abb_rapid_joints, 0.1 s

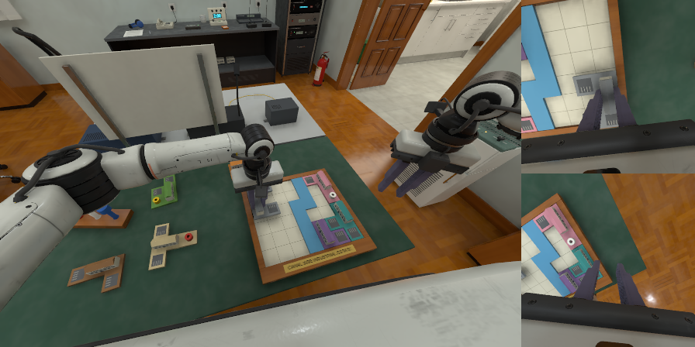R joints 111 87 -111 119 -89 90 -116, 349 -410 948, 0 0 -100, -54 -84 0, 34. L joints 76 3 -91 82 -104 86 85, 427 -51 841, 1 0 -100, -9 100 0, 23. Torso joints 378. Base. Camera 145 -13 1342, 62 -11 -77, -17 -99 0
T_ROB_R: MoveAbsJ [111.4,87.3,-111.1,119.3,-89.2,89.8,-115.8], vmax, fine, tool0;
T_ROB_R: g_MoveTo 34.3;
T_ROB_L: MoveAbsJ [75.8,3.1,-91.3,81.8,-104.1,86.1,84.7], vmax, fine, tool0;
T_ROB_L: g_MoveTo 23.3;
Set_torso [378.0];
Set_base [0.0,0.0,0.0];

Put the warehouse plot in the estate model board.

T_ROB_R: MoveAbsJ [111.4,87.4,-111.1,119.3,-89.2,89.8,-115.8], vmax, fine, tool0;
T_ROB_L: MoveAbsJ [75.4,3.2,-91.6,81.6,-104.4,85.6,84.5], vmax, fine, tool0;
T_ROB_L: g_MoveTo 0.0;
